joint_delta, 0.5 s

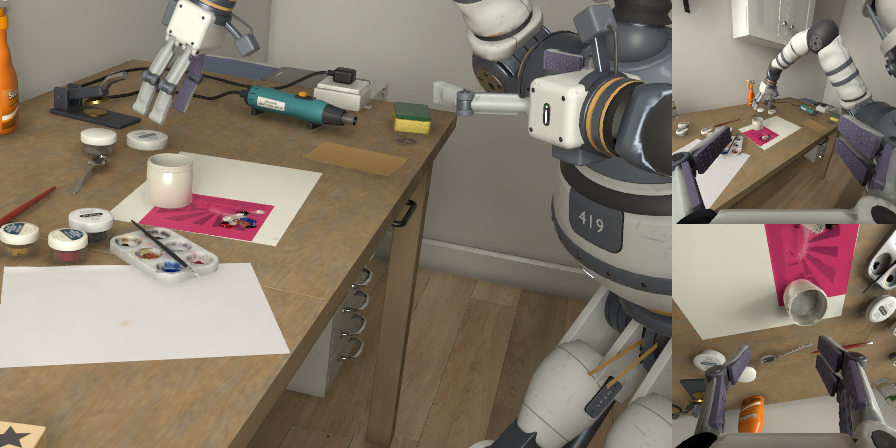R joints 169 -6 -47 98 49 -47 -16, 466 -441 120, 30 -14 -94, 73 68 13, 82. L joints 147 75 72 127 0 -39 109, 337 76 282, 2 -100 -7, -99 -3 10, 120. Torso joints 349. Camera 919 773 478, -48 -79 -37, -87 49 10

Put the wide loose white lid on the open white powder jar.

R406685364349555434131500 L499500500500500500499500
